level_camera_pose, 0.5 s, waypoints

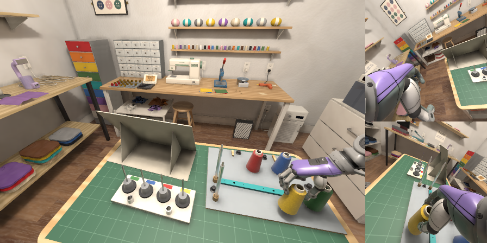R 359 437 267, -8 99 -15, -87 0 49, 36, tips 15 20 124, 24 71 125, 6 72 125, -10 41 58. L -472 119 140, 0 100 0, 20 0 -98, 40, tips 15 -9 116, 15 -84 116, 7 -43 74, -10 -40 66. Base. Camera 560, 0 54 84, 100 0 0
R590609317492599485413500549036t500500500i500500500m500500500r500500500 L382530285500600500520500402040t500500500i500500500m500500500r500500500 B500500500

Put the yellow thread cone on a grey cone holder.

R579582313492599485413500549021t502528492i498486496m500486495r500501499 L382530285500600500520500402039t500500499r500500499
